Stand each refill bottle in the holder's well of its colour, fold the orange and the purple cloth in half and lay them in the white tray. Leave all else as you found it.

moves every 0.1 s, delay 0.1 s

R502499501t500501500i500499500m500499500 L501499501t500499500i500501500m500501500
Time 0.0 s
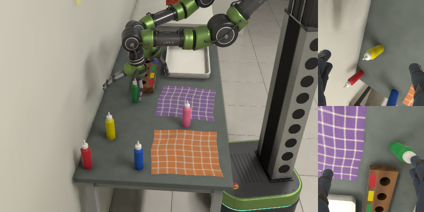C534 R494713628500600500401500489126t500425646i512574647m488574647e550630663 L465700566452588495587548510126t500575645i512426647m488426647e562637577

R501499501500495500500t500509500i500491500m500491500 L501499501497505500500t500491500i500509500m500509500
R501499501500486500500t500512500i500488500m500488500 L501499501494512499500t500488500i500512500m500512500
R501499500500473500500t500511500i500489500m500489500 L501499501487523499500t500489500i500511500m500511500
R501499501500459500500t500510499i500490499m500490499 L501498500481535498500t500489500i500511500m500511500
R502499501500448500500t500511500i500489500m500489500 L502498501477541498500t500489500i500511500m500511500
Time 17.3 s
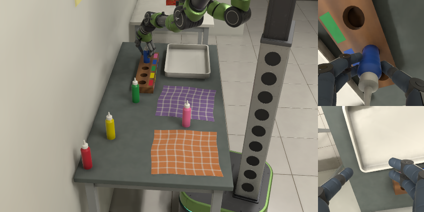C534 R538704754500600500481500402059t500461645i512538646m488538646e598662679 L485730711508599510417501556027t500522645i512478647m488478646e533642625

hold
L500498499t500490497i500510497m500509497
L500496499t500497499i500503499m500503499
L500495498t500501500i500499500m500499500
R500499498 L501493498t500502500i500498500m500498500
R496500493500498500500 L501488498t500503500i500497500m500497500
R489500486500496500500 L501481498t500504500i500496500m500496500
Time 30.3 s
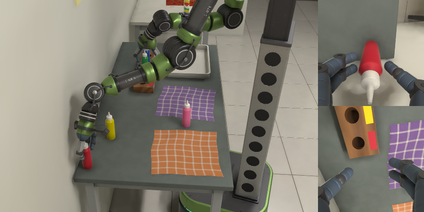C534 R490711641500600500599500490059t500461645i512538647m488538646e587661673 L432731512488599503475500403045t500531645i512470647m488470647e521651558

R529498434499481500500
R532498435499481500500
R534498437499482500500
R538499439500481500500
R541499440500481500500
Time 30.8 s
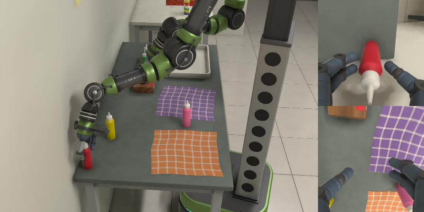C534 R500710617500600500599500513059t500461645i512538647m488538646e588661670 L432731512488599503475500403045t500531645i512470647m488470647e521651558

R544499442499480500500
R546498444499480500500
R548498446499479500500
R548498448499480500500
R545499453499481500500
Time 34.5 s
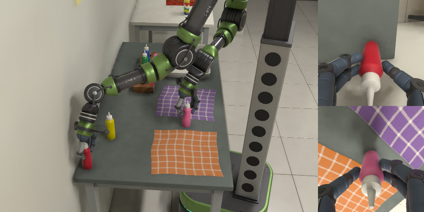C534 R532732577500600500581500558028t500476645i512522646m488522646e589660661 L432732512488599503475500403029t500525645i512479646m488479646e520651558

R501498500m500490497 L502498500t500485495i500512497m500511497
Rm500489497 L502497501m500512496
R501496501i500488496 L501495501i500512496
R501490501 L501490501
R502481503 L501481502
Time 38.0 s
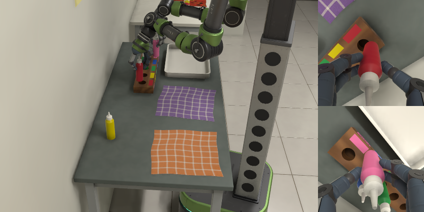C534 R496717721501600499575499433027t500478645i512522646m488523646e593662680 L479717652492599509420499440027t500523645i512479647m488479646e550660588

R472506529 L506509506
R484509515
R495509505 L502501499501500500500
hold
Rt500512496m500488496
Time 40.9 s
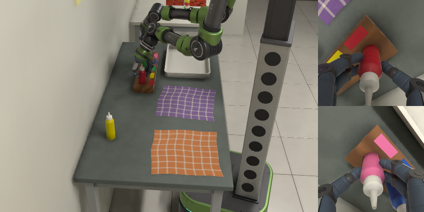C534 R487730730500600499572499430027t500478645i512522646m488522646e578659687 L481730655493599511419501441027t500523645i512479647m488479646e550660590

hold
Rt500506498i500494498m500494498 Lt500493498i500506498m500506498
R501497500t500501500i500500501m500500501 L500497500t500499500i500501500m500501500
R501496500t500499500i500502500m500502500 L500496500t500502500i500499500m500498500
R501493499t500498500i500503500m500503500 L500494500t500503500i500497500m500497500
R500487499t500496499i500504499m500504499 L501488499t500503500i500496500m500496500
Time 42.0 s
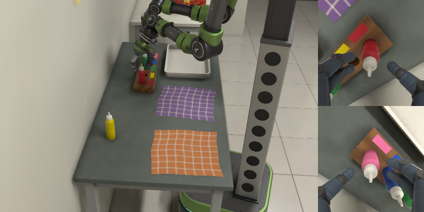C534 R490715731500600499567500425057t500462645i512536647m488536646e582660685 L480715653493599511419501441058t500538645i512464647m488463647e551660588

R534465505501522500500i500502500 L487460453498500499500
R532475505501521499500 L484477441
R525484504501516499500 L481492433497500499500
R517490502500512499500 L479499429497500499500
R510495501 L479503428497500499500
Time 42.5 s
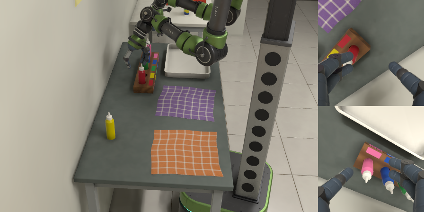C534 R501705733500600500546500411059t500461646i512538647m488538646e588661683 L473705631495599509419501441059t500539645i512462647m488462647e555661580

L479504428497500499500
L480505428497500499500
L480504429497500499500
L480505428
L480504428497500499500
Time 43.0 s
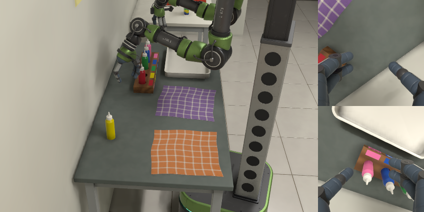C534 R502704733500600500543500410059t500461646i512538647m488538646e588661683 L464707603497600506419501442059t500539645i512462647m488462647e559662576

L480504428
L479504428497500499500
L479505428497500499500
L479504430497500499500
L482504435497500499500
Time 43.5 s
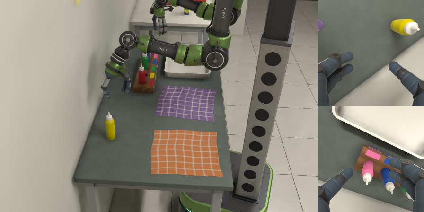C534 R502704733500600500543500410059t500461646i512538647m488538646e588661683 L455709574499600503419501442059t500539645i512462647m488462647e556662575

L484503443
L488502456498500500500
L492501469
L496500482
L499500492499500500500
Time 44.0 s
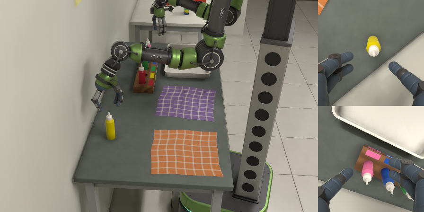C534 R502704733500600500543500410059t500461646i512538647m488538646e588661683 L450710557500600501419500442059t500539645i512462647m488462647e550661574

hold
hold
L501499500
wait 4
R501500501 L501499501
hold
hold
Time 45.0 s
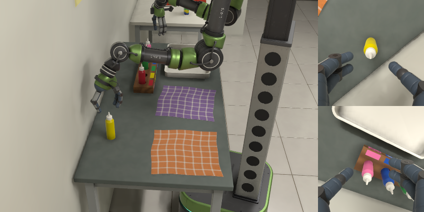C534 R502705733500600500543500410059t500461646i512538647m488538646e588661683 L450710556500600500419500442059t500539645i512462647m488462647e550661574

R501499500
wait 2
L502506499t500495501i500505500m500505500
L502515499
L503529498i500505500m500505500
L502539498t500499500i500501500m500501500
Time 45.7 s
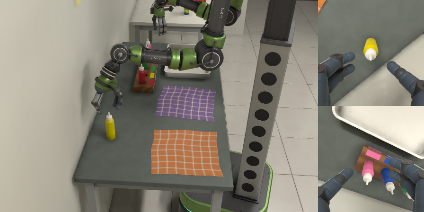C534 R502704733500600500543500410059t500461646i512538647m488538646e588661683 L450713556500600500419500442052t500535646i512466647m488466647e550661574

L502543499t500495499i500504500m500504500
L502540499t500497500i500503500m500503500
L501531500t500494499i500505499m500505499
L501522500t500499500i500501500m500501500
L501512500t500501500
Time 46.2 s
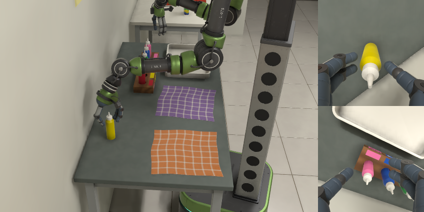C534 R502704733500600500543500410059t500461646i512538647m488538646e588661683 L450728556500600500419500442043t500530645i512470646m488470646e550661574

hold
hold
hold
L501500500t500496500i500504500m500504500
L501501500t500495500i500505500m500505500
Li500505500m500505500
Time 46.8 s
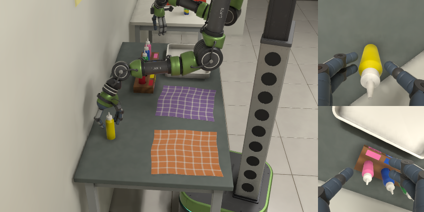C534 R502704733500600500543500410059t500461646i512538647m488538646e588661683 L450731556500600500419500442040t500529645i512472647m488472647e550661574

L501501500t500495500i500505500m500505500
L501501500t500495500i500505500m500505500
L501501500t500495500i500505500m500505500
L501501500t500501500i500505500m500505500
L501501500t500498499i500502499m500502499
Lt500491497i500506498m500506498
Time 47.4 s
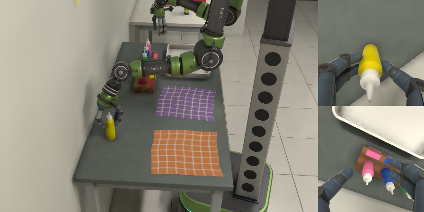C534 R502704733500600500543500410059t500461646i512538647m488538646e588661683 L450731556500600500419500442030t500526646i512479647m488478647e550661574

L501500500t500484495i500509497m500509497
L501499500t500484495i500510497m500510497
L501498500m500511497
L501497500i500511497
L501496500
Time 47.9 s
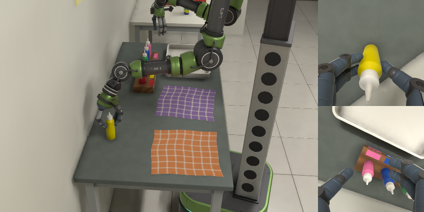C534 R502705733500600500543500410059t500461646i512538647m488538646e588661683 L450731556500600500419500442027t500523645i512479646m488478646e550661574

L501490500
L501482501
L499469509500501500500
L498459519
L495462537500503499500
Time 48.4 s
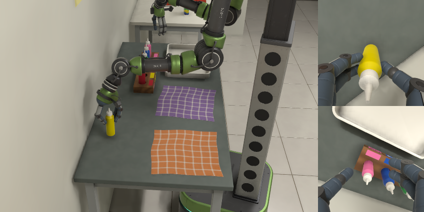C534 R502704733500600500543500410059t500461646i512538647m488538646e588661683 L450723558500600500418500442027t500523645i512479646m488478646e551661574

L494471553501503498500
L493480565501504497500
L493485570501504497500
L496487571501504498500
L500488572501504498500
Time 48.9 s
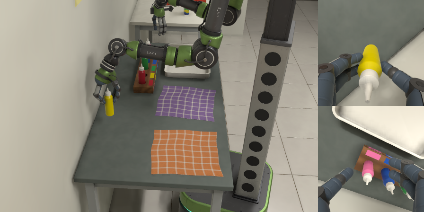C534 R502705733500600500543500410059t500461646i512538647m488538646e588661683 L447715582503600500416503447027t500523645i512479646m488478646e546661577

L503487572501504499500
L507487572501503499500
L510486571500503499500
L513487571500503499500
L516486570
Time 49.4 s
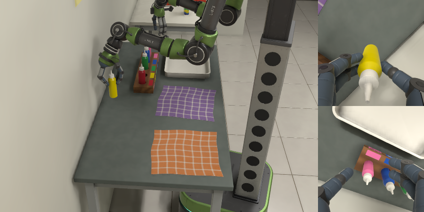C534 R502704733500600500543500410059t500461646i512538647m488538646e588661683 L449710608504600500413504450027t500523645i512479646m488478646e542660582

L520486569500503500500
L524485568
L527485566500502501500
L530485565500502501500
L532485564500502501500
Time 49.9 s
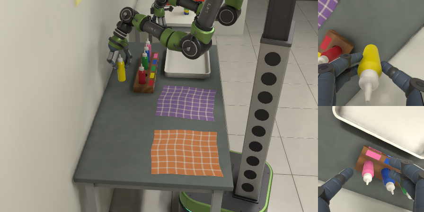C534 R502705733500600500543500410059t500461646i512538647m488538646e588661683 L459705638504600499412503453027t500523645i512479646m488478646e539658592

L536485562500502501500
L538485561501502501500
L541488558501502502500
L542495556501502502500
L538513548
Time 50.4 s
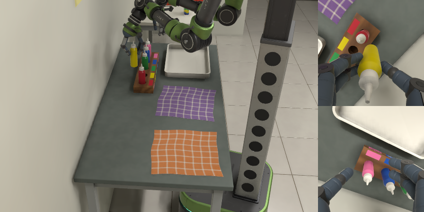C534 R502705733500600500543500410059t500461646i512538647m488538646e588661683 L474700663501600500410501456027t500523645i512479646m488478646e541655602

L532532539500501501500
L521545525
L512548513
L505539505
L502528501
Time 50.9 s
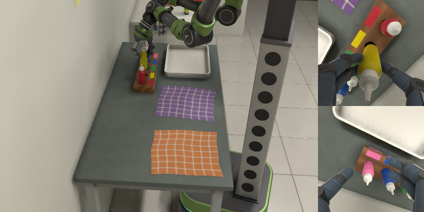C534 R502705733500600500543500410059t500461646i512538647m488538646e588661683 L482715673500600499410500456027t500523645i512479646m488478646e542654607

L501516499501500501500
hold
hold
hold
hold
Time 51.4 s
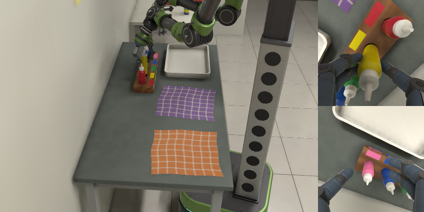C534 R502705733500600500543500410059t500461646i512538647m488538646e588661683 L483720673500600500410499456027t500523645i512479646m488478646e542654607

hold
hold
hold
L500499498
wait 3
L500502500501500499500
L499507500502500499500
L499513501502500499500
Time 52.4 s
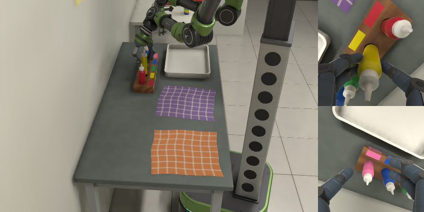C534 R502705733500600500543500410059t500461646i512538647m488538646e588661683 L482720673500600500410500456027t500523645i512479646m488478646e542654607

L500518500
L500520500501500499500
L501520499
L501515499
L501511499
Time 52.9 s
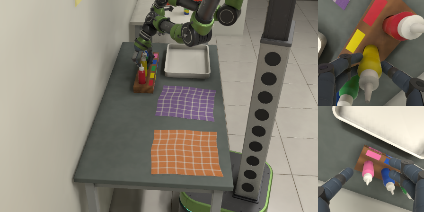C534 R502705733500600500543500410059t500461646i512538647m488538646e588661683 L482728674501600501410502457027t500523645i512479646m488478646e541653608

hold
hold
Lt500487496i500512496m500512496
hold
hold
R503500492500498500500t500508500i500492500m500492500 L500499499t500493498i500506498m500506498
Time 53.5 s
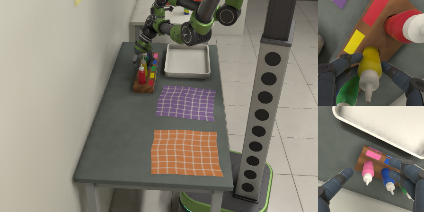C534 R502705733500600500543500410059t500461646i512538647m488538646e588661683 L482730674501600502410502457027t500523645i512479646m488478646e541653608

R507501483501496500500t500512500i500488500m500488500 L500497499t500499500i500500501m500500501
R513503467501491500500 L501496499t500502500i500498500m500498500
R518504452500487500500t500504499i500497499m500497500 L501494499t500503500i500497500m500497500
R523505439500484500500t500503500i500497500m500498500 L501489499t500504500i500497500m500497500
R525506433500483500500t500504499i500497500m500498500 L501481499t500508500i500491500m500492500
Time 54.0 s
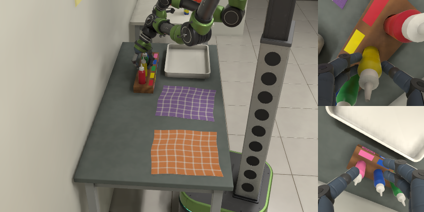C534 R506706723500600500552500415039t500472645i512528646m488528646e598662679 L482729674501600502410502456032t500526645i512476647m488475647e541653608

R527507430500482500500t500510498i500492499m500493499 L501466499i500492500
R527507430499481500500t500502500i500499500m500499500 L501452497
R527507429499481500500t500498501m500500501 L503443491500503500500
R526507430499481500500 L506443482500507500500
R524506435499483500500 L511459467499514500500
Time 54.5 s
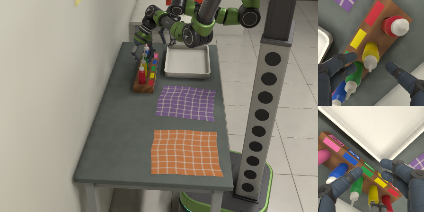C534 R515709695500600501572501430032t500475645i512525646m488525647e615660678 L482713673501600502409502458047t500533645i512468647m488468647e543655604

R522506442499485500500 L515479453499519500500
R517504455499488500500 L518496443499523501500
R512503468499492500500 L519504440499525501500
R507501482 L520507439499525501500
R504501491500498500500 L520508439500525501500
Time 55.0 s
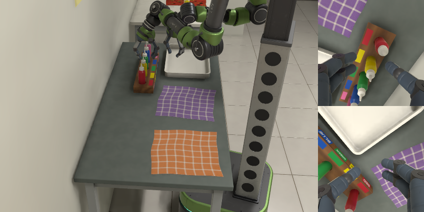C534 R522711676500600501583500444035t500474646i512526646m488526647e622659683 L488706654501600501401501484048t500533645i512468647m488468647e555661583

R502500497 L520508439500525501500
L520508441500525501500
L519507446500523501500
L517506452500520501500
L513504464500515501500
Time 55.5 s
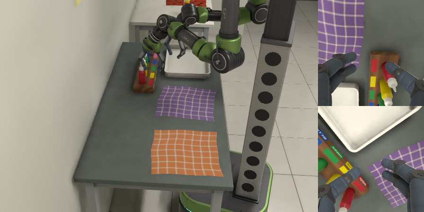C534 R523711675500600501584500445035t500474646i512526646m488526647e622659683 L495710632500600500401500515048t500533645i512468647m488468647e569661565

L509503475500510501500
L505502486
L502501493499503500500
hold
hold
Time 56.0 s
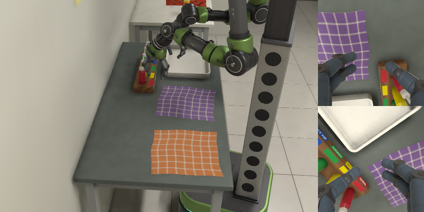C534 R523711675500600501584500445035t500474646i512526646m488526647e622659683 L498711622500600500405500530048t500533645i512468647m488468647e578659558

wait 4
L501500500
hold
hold
L501500500 B498502502
B490507507
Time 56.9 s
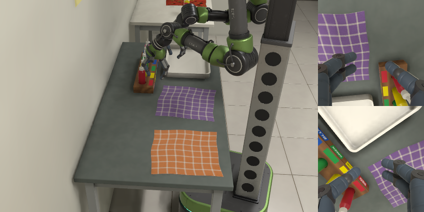C534 R523711674500600501584500445035t500474646i512526646m488526647e622659683 L498711622500600500405500530048t500533645i512468647m488468647e579659558

B480515514
B469522522
B461528528
B455533532
B451536534
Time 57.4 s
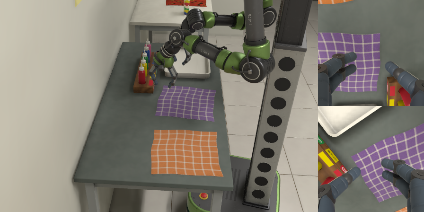C534 R529711653500600500588500452035t500474646i512526646m488526647e627659672 L509711599500600500403500523048t500533645i512468647m488468647e592658544

B450536536
B451534535
B455531532
B461527528
B470522522
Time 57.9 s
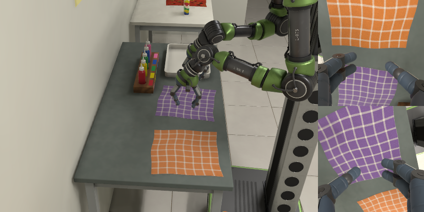C534 R546711615500600501593501464035t500474646i512526646m488526647e641659645 L533711558500600500400500509048t500533645i512468647m488468647e625659514

B479516515
L498501503 B489508508
B495506506
B494515511
B487529521
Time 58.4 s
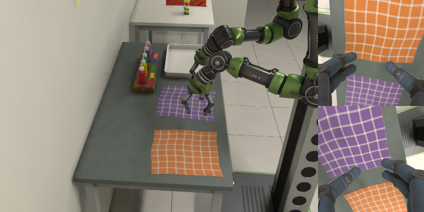C534 R550711606500600500595500468035t500474646i512526646m488526647e644659640 L540711549500600500400500505048t500533645i512468647m488468647e633659508

B480540530
B475547534
B475547534
B479541530
B485529522
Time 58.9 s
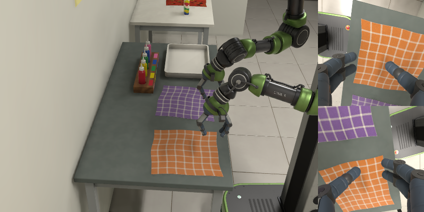C534 R558710567499600501598501480035t500474646i512526646m488526647e646659614 L555711509499600501400500493048t500533645i512468647m488468647e652659482

B493515512
hold
hold
hold
hold
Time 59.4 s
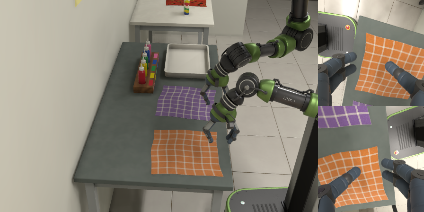C534 R558711565500600500598500482035t500474646i512526646m488526647e647659610 L556711507500600499400500491048t500533645i512468647m488468647e655659478

hold
hold
hold
hold
hold
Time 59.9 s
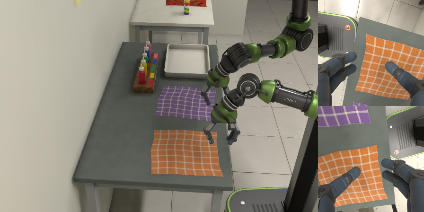C534 R559711563500600501598501482035t500474646i512526646m488526647e646659610 L557711505500600500400500490048t500533645i512468647m488468647e655659478

R501506500 L501506501t500496501i500505500m500505500
R502514498 L502514499
R504529496 L504529498t500496500i500505500m500505500
R505543495 L504542497i500502500m500502500
R506554494499501500500 L505553497t500493498i500505499m500505499
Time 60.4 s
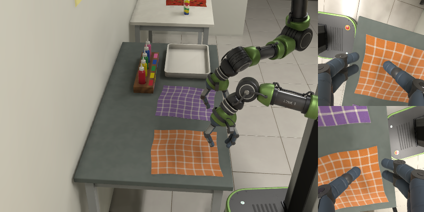C534 R559718562500600501598500482035t500474646i512526646m488526647e646659610 L557719505500600500400500490039t500529645i512473647m488473647e656659478

R506560494 L505559498t500497499i500502499m500503499
R505558496 L504558499t500492498i500507498m500507498
R504553497 L503552499t500501501i500500501m500499500
R503544498 L502543499t500502501i500499501
R502535499 L502535499m500497501
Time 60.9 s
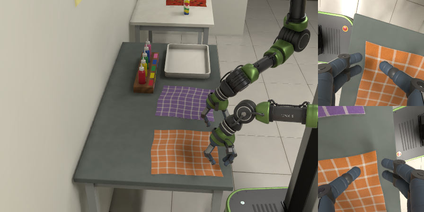C534 R561741561500600500598500481035t500474646i512526646m488526647e643660609 L558740504500600500400500490031t500525645i512476646m488476646e653659479

R502525499 L502525499
R501517500 L501517500
L501509500
hold
Rm500499499
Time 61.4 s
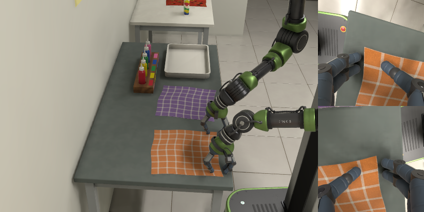C534 R561747560499600500598501481035t500474645i512526646m488526647e641660608 L558747504499600500400499490034t500526645i512475646m488475646e652659480

Lt500501501i500499500
hold
R501503500
Rt500503500i500496500m500497500 Lt500497500i500504500m500504500
Rt500504500m500496500 Lt500496500
Li500505500
Rt500499500i500495500m500496500 Lt500501500i500505500m500505500
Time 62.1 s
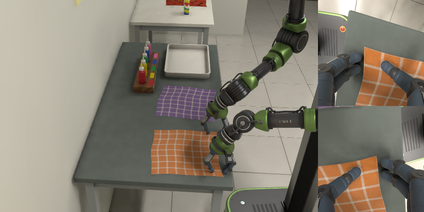C534 R561747560499600500598501481031t500475645i512524646m488522646e641660608 L558747504499600500400499490030t500525645i512478646m488477646e652660480

Rt500499500i500495500m500496500 Lt500501500i500505500m500504500
Rm500496500 Li500505500m500504500
Ri500495500m500496500 L502503500500501499500i500505500m500504500
Rt500499500i500495500m500496500 L501503500t500501500i500505500m500505500
Rm500496500 Li500505500m500504500
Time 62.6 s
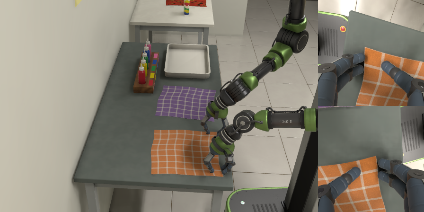C534 R561747560499600500598501481028t500473645i512520647m488517646e641660608 L558747504499600499400499491027t500526645i512482647m488482646e652660480

Ri500495500m500496500 Li500505500m500505500
Rt500499501i500495500m500496501 Li500506500m500505500
Ri500495500m500496501 Lt500501500m500505500
Ri500494499m500496500 Lm500505500
Ri500499500m500494500 Li500507499m500505500
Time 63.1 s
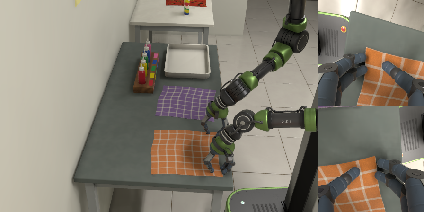C534 R561747560499600500598501481026t500472645i512519647m488513647e641660607 L559747504500600499400500491025t500528645i512484647m488488646e652660480

Rm500494500 L499503500m500505500
Rt500499500i500502500m500494500 Lm500505500
Rm500494499 Lm500505500
R499503501500500499500m500493499 Li500502499m500505500
Lm500505500
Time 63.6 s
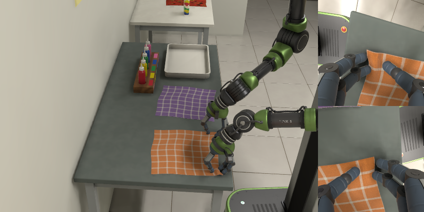C534 R562747560499600500598501481023t500472645i512518647m488508647e641660608 L559747504500600499400500491021t500528645i512485647m488495647e652660480

Rm500493499 Lt500495499i500506498m500504498
R499504501m500492499 Lt500485496i500513495m500511494
Rt500510498i500492498m500490496 Lt500476491i500519492m500518490
Rt500520493i500485494m500483491 Lt500477490i500518492m500518490
Rt500527489i500479491m500477487 Lt500483493i500513495m500514493
